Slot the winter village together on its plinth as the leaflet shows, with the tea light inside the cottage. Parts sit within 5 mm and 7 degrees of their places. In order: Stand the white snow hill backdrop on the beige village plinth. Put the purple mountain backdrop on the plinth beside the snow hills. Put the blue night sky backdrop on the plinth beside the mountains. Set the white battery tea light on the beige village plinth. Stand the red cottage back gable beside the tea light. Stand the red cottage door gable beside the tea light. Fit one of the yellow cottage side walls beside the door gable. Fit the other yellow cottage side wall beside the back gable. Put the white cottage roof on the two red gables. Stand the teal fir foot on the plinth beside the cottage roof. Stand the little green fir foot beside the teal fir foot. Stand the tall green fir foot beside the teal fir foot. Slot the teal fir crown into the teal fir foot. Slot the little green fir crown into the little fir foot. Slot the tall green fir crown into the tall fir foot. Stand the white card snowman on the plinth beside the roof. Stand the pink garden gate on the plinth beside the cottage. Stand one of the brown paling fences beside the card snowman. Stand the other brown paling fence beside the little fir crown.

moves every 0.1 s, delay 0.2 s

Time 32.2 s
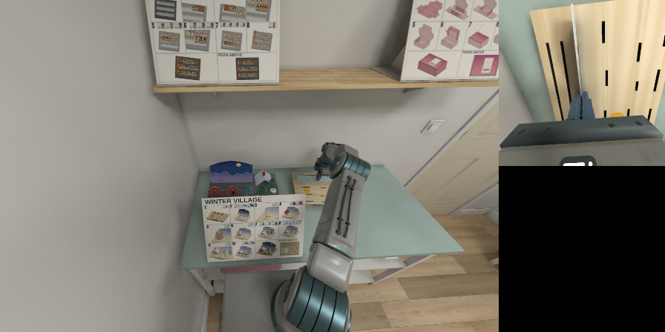C543 R608693420500600501495501400002e582596344 E497543

R501501489
R501501487
R501501487
R501501489
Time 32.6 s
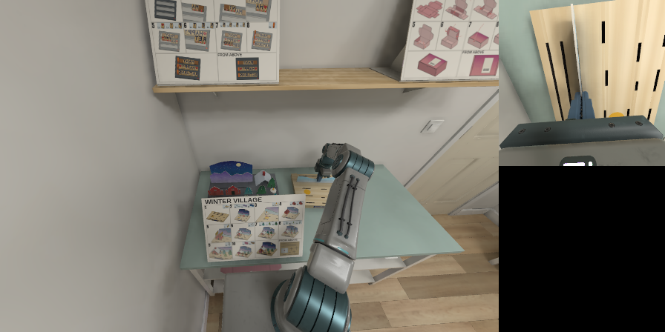C543 R608693418500600501495501400002e583593343 E497543

R501501490
R501501490
R501501493
R501501496
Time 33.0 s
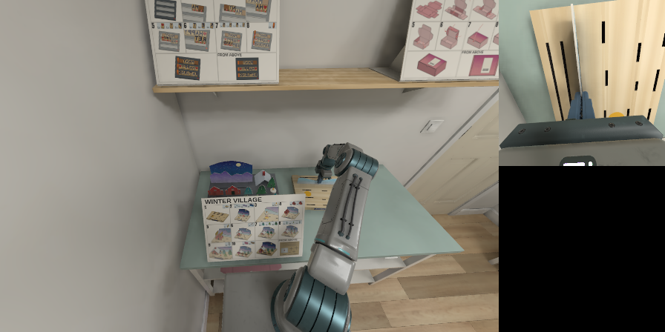C543 R608693415500600501495501400002e584590342 E497543

R501501499
R501501500
hold
hold
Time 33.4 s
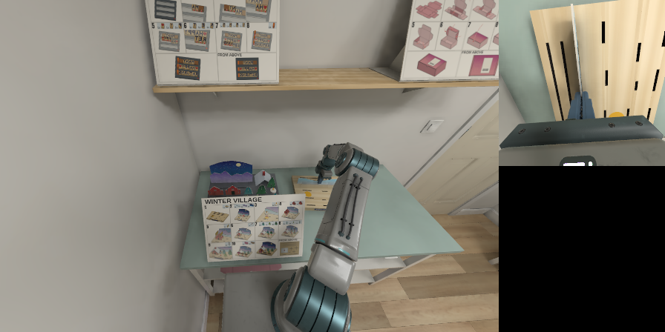C543 R608693415500600500495500400002e584591343 E497543

R501501499
hold
R501501499500500500520
hold
hold
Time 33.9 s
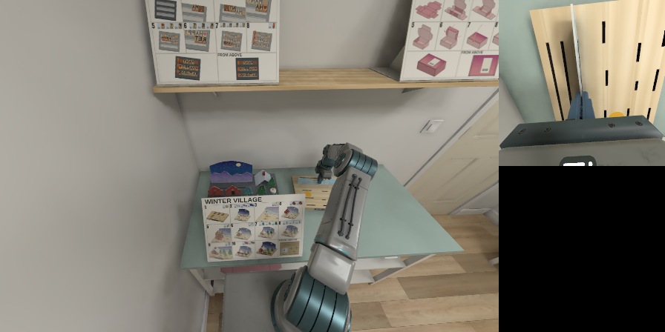C543 R608693416500600500495500400002e584592343 E497543

hold
hold
hold
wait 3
R499500500
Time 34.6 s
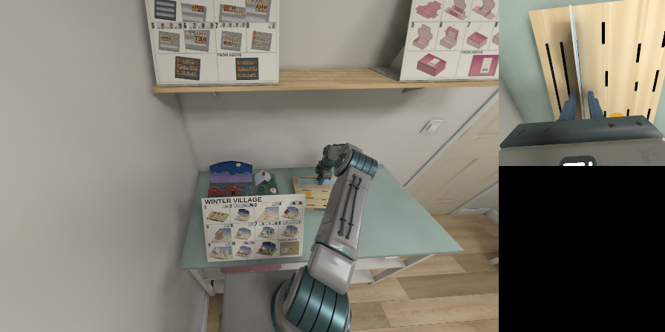C543 R608694415500600500495500400022e584592343 E497543

hold
hold
hold
R500488500
R499476500
